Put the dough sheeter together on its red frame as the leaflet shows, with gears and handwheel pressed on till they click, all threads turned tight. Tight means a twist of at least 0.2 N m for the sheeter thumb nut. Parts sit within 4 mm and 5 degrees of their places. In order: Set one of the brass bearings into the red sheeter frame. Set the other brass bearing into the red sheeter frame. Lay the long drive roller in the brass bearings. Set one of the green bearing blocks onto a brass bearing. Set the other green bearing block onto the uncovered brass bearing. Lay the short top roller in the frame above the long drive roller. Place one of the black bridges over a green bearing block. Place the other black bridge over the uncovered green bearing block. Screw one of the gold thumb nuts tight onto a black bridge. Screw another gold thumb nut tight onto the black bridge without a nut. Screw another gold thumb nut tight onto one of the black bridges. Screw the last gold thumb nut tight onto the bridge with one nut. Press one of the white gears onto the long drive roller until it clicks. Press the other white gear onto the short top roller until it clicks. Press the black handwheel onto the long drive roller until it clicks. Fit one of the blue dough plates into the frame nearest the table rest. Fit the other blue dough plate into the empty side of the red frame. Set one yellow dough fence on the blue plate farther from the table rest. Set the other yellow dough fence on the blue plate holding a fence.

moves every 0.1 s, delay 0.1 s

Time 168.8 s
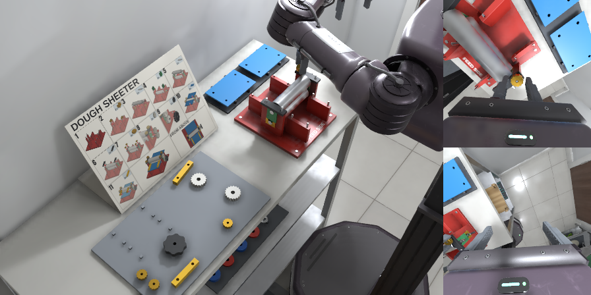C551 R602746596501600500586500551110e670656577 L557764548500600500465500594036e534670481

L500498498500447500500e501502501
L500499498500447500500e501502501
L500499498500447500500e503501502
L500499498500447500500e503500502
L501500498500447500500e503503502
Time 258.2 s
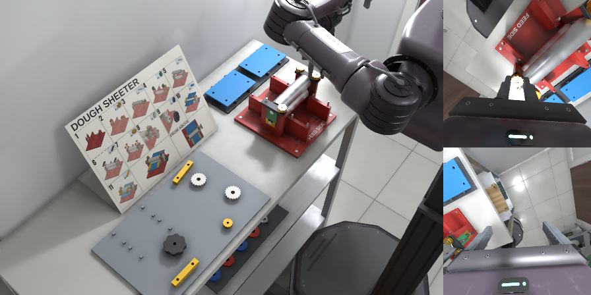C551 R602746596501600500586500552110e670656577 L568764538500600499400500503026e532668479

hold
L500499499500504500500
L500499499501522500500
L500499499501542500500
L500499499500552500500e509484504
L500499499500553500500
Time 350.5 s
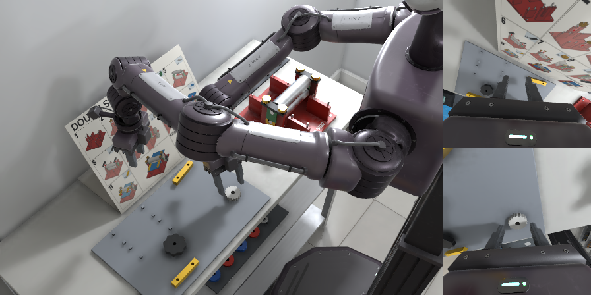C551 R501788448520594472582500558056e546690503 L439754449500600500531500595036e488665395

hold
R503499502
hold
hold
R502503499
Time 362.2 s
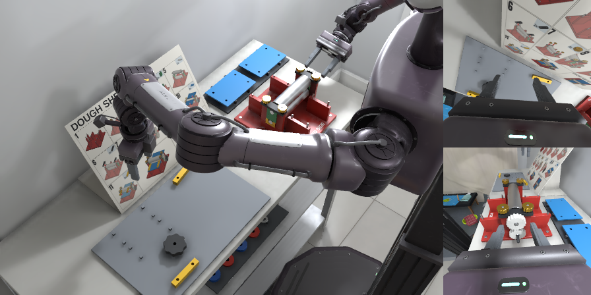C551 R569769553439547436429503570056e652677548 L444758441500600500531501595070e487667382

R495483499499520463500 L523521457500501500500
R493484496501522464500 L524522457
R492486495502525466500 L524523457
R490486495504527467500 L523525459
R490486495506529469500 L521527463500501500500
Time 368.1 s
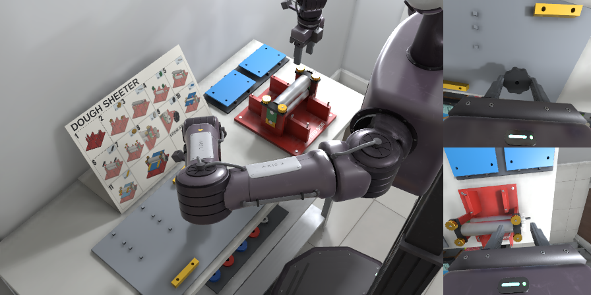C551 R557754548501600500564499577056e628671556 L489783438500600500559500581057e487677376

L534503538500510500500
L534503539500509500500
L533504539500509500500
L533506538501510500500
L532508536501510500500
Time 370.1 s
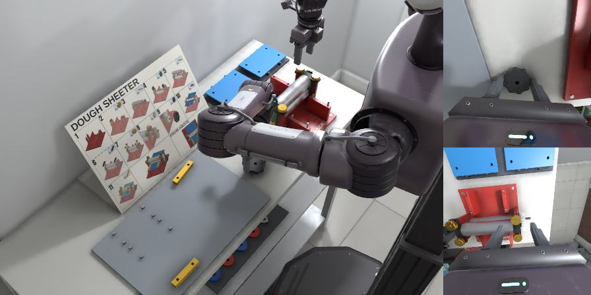C551 R557754548501600500564500576056e628671556 L519794474500600500581500559057e494688414

hold
R501499498
L501499499
hold
R500497498 L501496499
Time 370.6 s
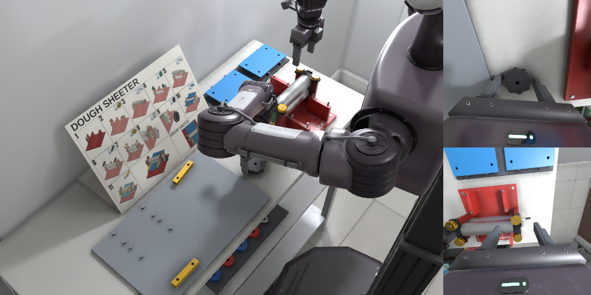C551 R557754548501600500564500577070e628671556 L519794473500600500581500559070e494688414

R499493497e495493500 L500492499e500493502
R497487492500498499500e489485500 L500483499
R493482484500495498500e481479500 L499474499500499500500
R488484473501492497500e470474499 L493465498500497500500
R482490462501490496500e458470497 L484459499500494500500
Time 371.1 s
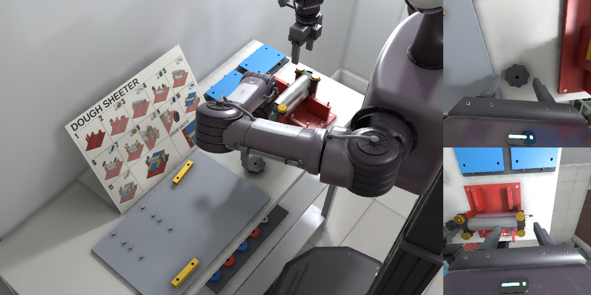C551 R554747542503600500559498581070e621663556 L518783474500600500580500561070e492681412

R478498456500489495500e447467492 L473458499500492500500
R477505455500488494500e441472487 L464462500500491500500e495468491
R477510456499488495500e442485485 L459467500500491500500e499470491
R478513456499488495500 L456470501500491500500e499478492
R478514456499488495500 L454474501500491500500e501478495
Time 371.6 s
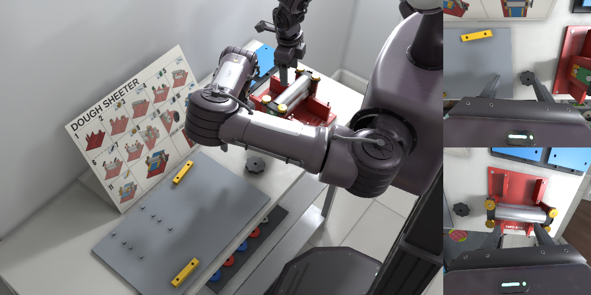C551 R541751518513599502539493592070e592651549 L498764474500600500569500573070e490667406

R478516456498488495500 L452477500500491500500e503480500
R479519457498488495500 L450480500500491500500
R479521458498488495500 L449483500500490501500
R479522459498489495500 L450487500500491501500
R480524460498489495500 L452491500500492500500
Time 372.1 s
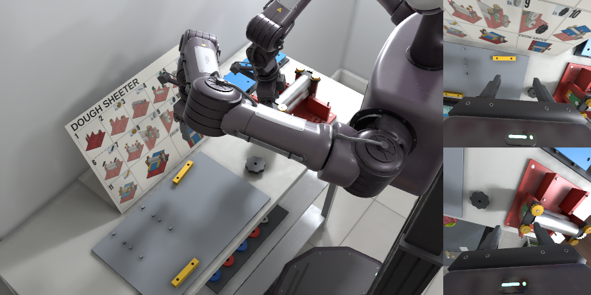C551 R529762495523597503517493598070e564658533 L470754475500600500555500584070e492660407

R481527461497488496500 L458495501500493500500
R482529463497488496500 L468498501500494501500
R485531467497489495500 L480500500500496501500
R488532473497490495500 L489501499
R491530480498492497500 L496501499
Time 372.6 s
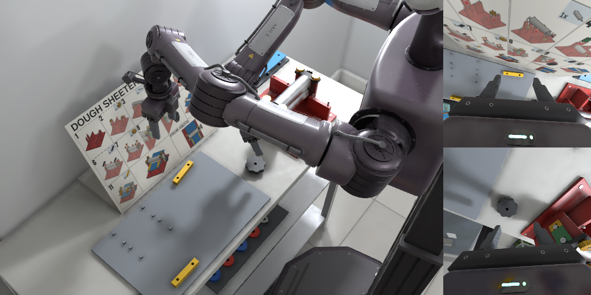C551 R520778476532595504495498600070e547671511 L454753475501600500547500588070e494663414

R495526488498494498500
R499518495499496499500 L502499500
R501511499
R501505501
L502499499500499500500
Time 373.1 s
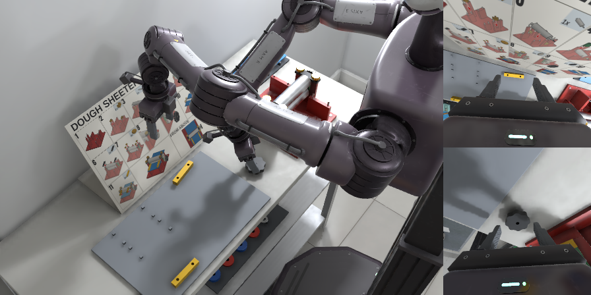C551 R518788473534594505489499599070e545678503 L453753475500600500547500588070e494664415

L502500499
hold
hold
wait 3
R502500501 L503499499
hold
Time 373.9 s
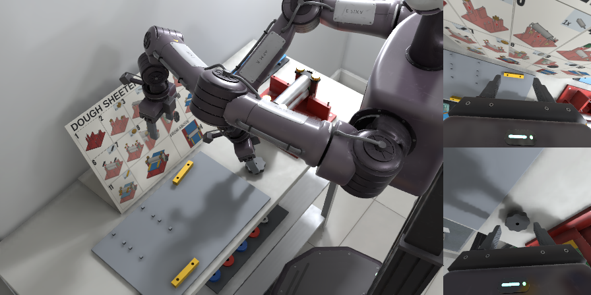C551 R518788473534594505489499599070e545678504 L453753475500600500546500589070e494664415

R502499501 L503499499
hold
hold
R502504500499500500500
R503509500
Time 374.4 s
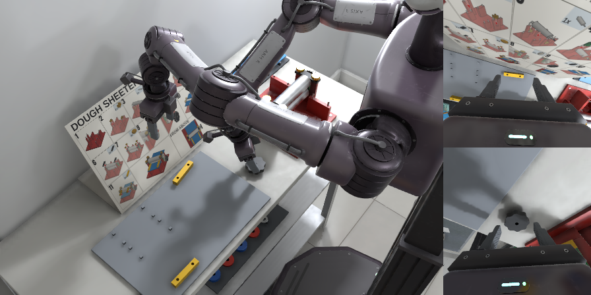C551 R518788473534594504489500599070e545678504 L453753475500600500546500589070e494664415

R503515500
R502518500
R502514500
R502507500
R502503501 L502499500
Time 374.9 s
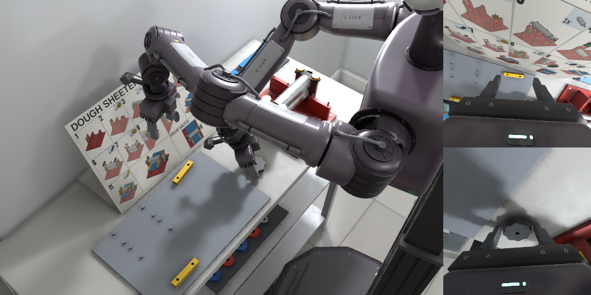C551 R519796473534594504489500599070e545683502 L453753475500600500546500589070e494664415

hold
hold
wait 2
R501501500500500500460
R500503500500500500460e502508498
R501502500500500501460
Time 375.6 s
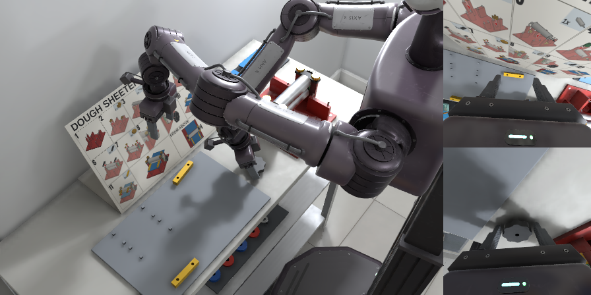C551 R519796473534594504489500599070e545684502 L453753475500600500546500589070e494664415

hold
R501503500500501500460
R501502501500501500490
R501503501500500500490
R501503501500500500490
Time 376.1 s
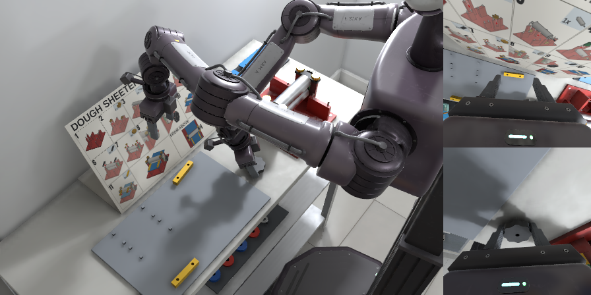C551 R519796473534594504489500599057e545685502 L453753475500600500546500589070e494664415

hold
hold
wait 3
R501498501
R500492502499500501500
R499480503497499502500
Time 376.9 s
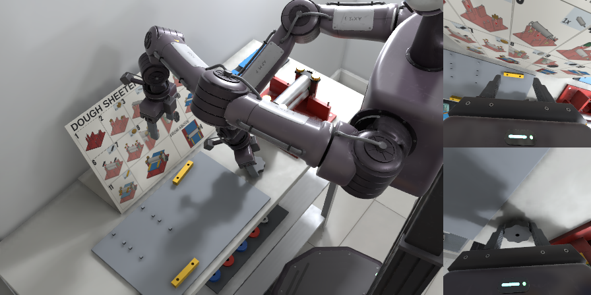C551 R518795473534594503489501599057e545684503 L453754475501600500546500589070e494664415

R498470506495498504500
R498462511492497507500
R500457516489495509500
R504456522488494510500
R508459527488494510500
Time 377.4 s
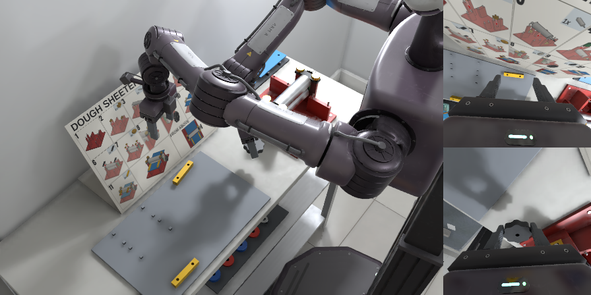C551 R517775481521597490480514597057e555669525 L453753475500600500546500589070e494664415

R512463531488494510500
R515467533488494511500
R518472535489495511500
R520475537490495512500e561491533
R522479538490495512500e564494527
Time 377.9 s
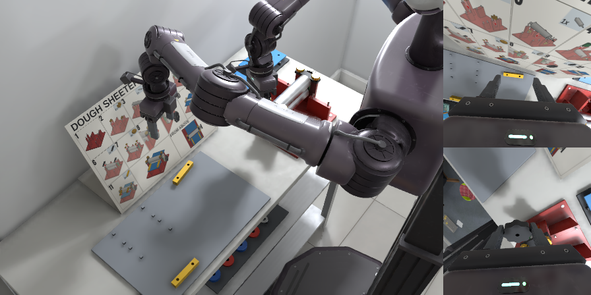C551 R525758499502596471465528589057e586660549 L453753475500600500546500589070e494664415

R523482539490494512500
R525486539491494513500
R525488539491495513500
R526491539491495513500e558520504
R527494539492495514500
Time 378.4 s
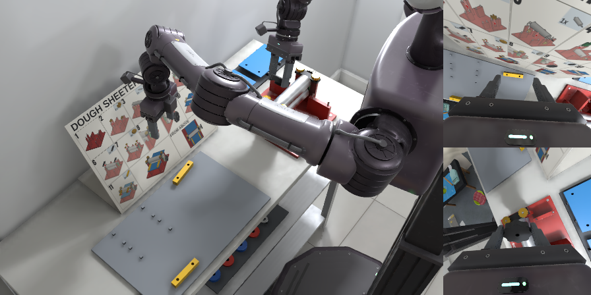C551 R538750522483587453449533579057e623665556 L454753476500600500546500589070e494664415

R528497538493496514500
R528499538493496514500
R529502537493496515500
R529505537493496515500
R530509536494496515500
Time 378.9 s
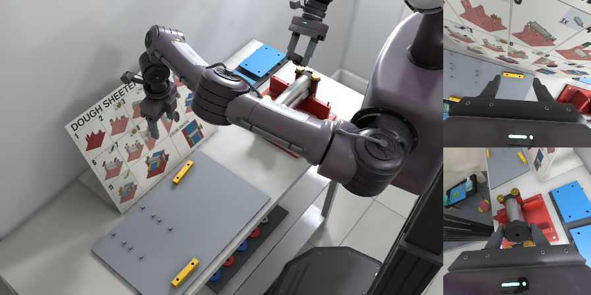C551 R554751543464571440435527571057e644674552 L454753475500600500546500589070e494664415

R530513534494497515500
R529518530495497516500
R528524526495497516500
R525530519495498515500
R521534512496499515500
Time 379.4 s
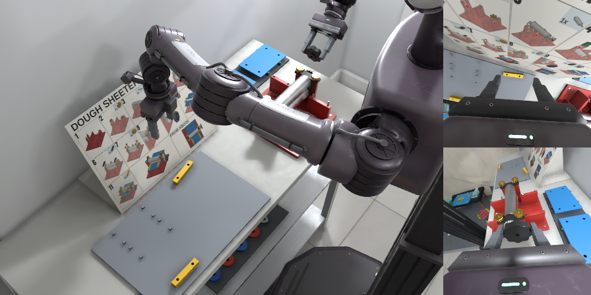C551 R569763560449551430425514565057e641676553 L454753476500600500546500589070e494664415

R514531502497499513500
R508524495498500510500
R504520492498500508500
R502518491498500507500
R500517489498501506500
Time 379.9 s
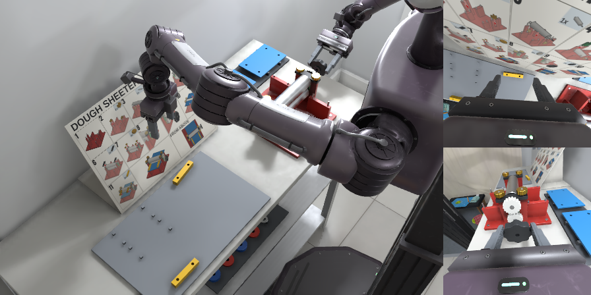C551 R573777559442537427422503563057e638686553 L454753475500600500546500589070e494664415

R498515488499501504500
R498508490
R497501493
hold
R500499497
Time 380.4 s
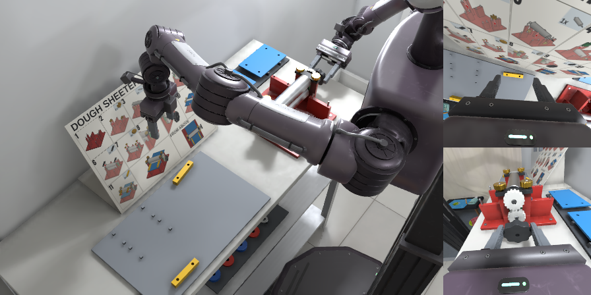C551 R572781555440534427423500564057e639690552 L454753475500600500546500589070e494664415

hold
hold
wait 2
R499498498
R499498497
hold
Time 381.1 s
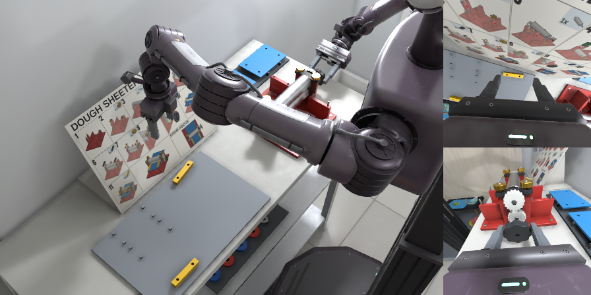C551 R572781555440534427423501564057e639689552 L454753476500600500546500589070e494664415

hold
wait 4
R499500497500500501500
R498500495
R498500494
R497499494
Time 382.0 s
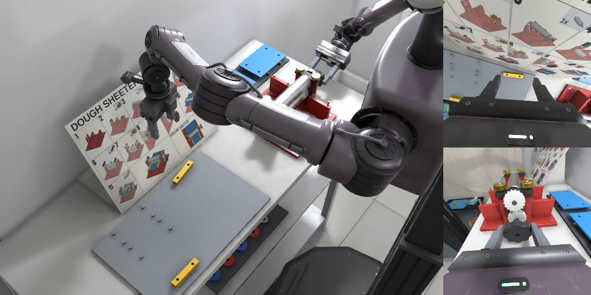C551 R571782554440534427423500564057e639690552 L454753476500600500546500589070e494664415

R497499494
R497499493
R498499495
hold
hold
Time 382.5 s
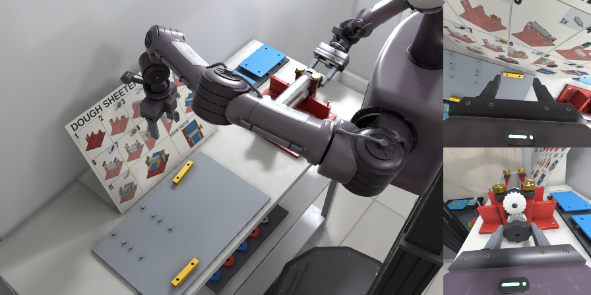C551 R570782552440534427423500564057e639690552 L454753475500600500546500589070e494664415

R498499496
R496499493
R494499490
R493499490
R493499490
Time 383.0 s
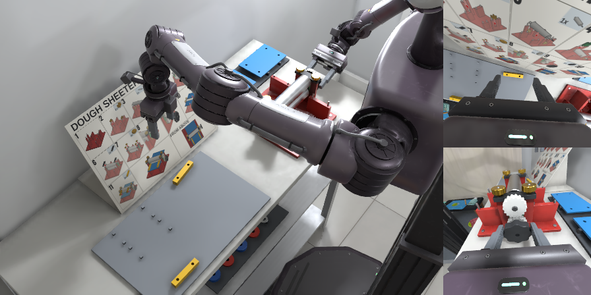C551 R567782549440534427423500564057e639689552 L454753475500600500546500589070e494664415

R494499491
R492499489
R491499486
R489499485
R489499484
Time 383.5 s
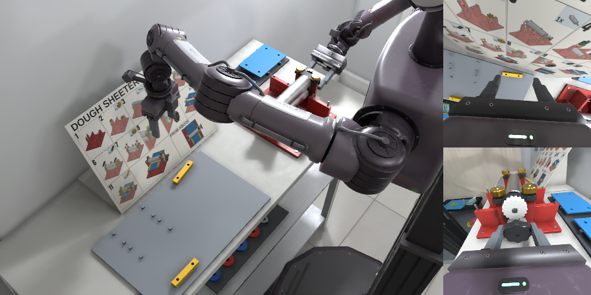C551 R567782549440535428423500564057e640688552 L454753476500600500546500589070e494664415

R489499484
hold
R489499484499499501500
hold
R489499485
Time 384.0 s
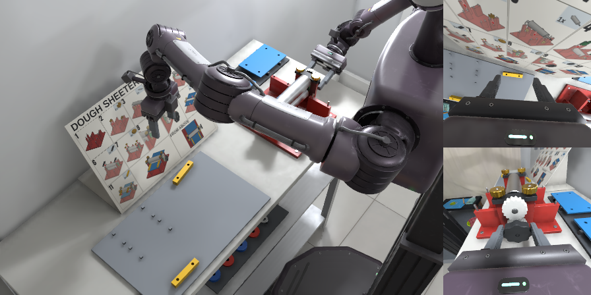C551 R567782549440536429424500565057e640688552 L454753476500600500546500589070e494664415

R491499487
R494499491
R498499495 L500500497
R501499499
R502499501
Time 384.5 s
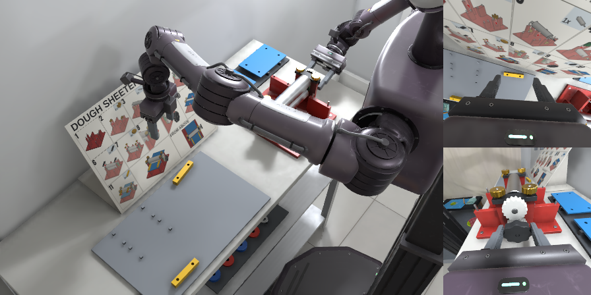C551 R567782549440535428423500564057e639688552 L453754475500600500546500589070e494664414

R504499503
hold
hold
hold
hold
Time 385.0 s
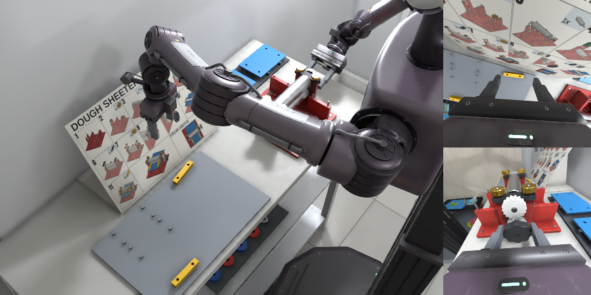C551 R567782550440534428423500564057e639689552 L454753475500600500546500589070e494664415

R503499500500500500540
R503499500500500500540
R503499500500500500540
R502499500500500500540
R500499499500499500535
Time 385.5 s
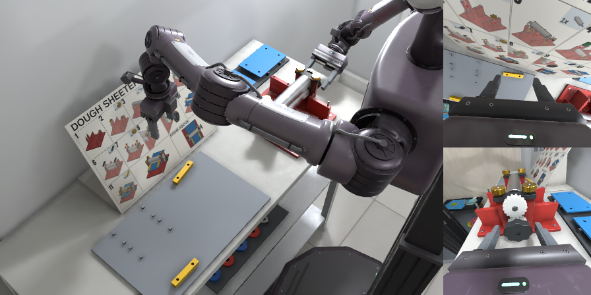C551 R568782550439534428423500564090e639689552 L454753476500600500546500589070e494664415

hold
hold
hold
R502499499
R504499502
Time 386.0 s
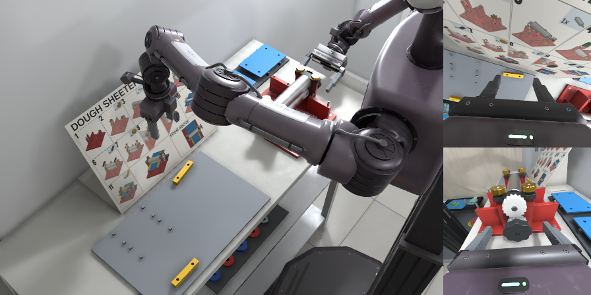C551 R568782550440534427423500564110e639689552 L454753475500600500546500589070e494664415

R507498506
R510493512
R511488516502501499500
R503483512504501497500
R494479507506500496500
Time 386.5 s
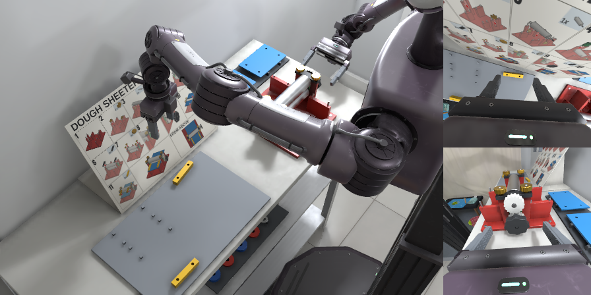C551 R572778557440537429423500564110e640685552 L454753476500600500546500589070e494664415

R490478504506500495500
R488478503507500494500
R477474502510499492500
R467470500512499489500
R461471498513500488500
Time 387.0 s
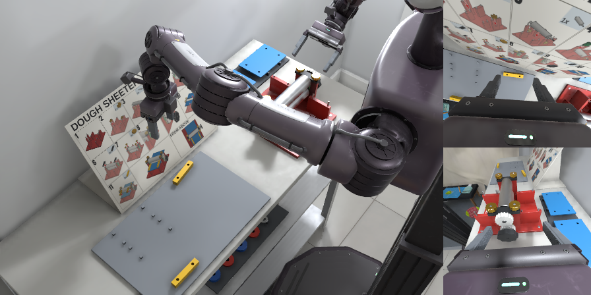C551 R561765559447556437423500564110e643677552 L454753475500600500546500589070e494664415

R458475497513500489500
R455479495513500489500e473496509
R454483494513500489500
R454488494513500489500
R452491494513500489500
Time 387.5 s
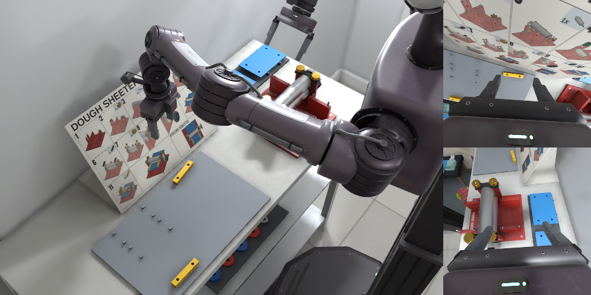C551 R536755557462580454423500564110e629674556 L454753475500600500546500589070e494664415

R452497493514500489500
R452504493514500489500
R454513493513500489500
R458523493513500489500
R467533495514500490500
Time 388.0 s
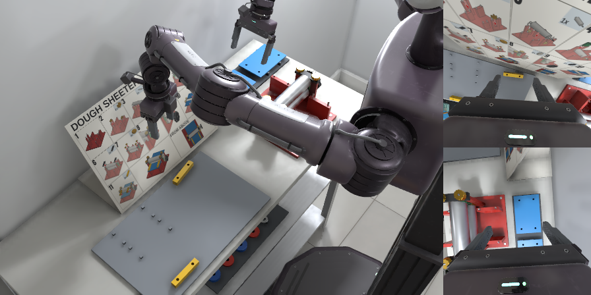C551 R510760554481595476423501564110e594671554 L453753475500600500546500589070e494664415

R475540496514500490500
R485544498513500490500
R492542499512500491500
R498534500509500493500
R501525500506500496500
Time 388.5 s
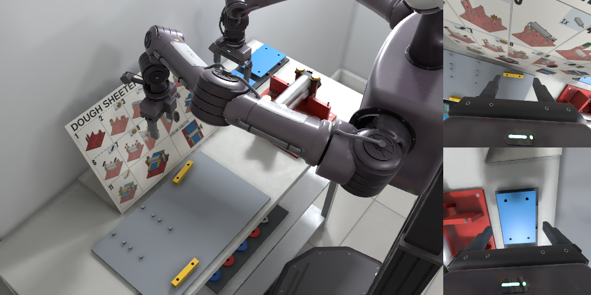C551 R501781553498600497423500564110e570679541 L453753475500600500546500589070e494664415

R502515500
R502508500501500500500
hold
hold
hold
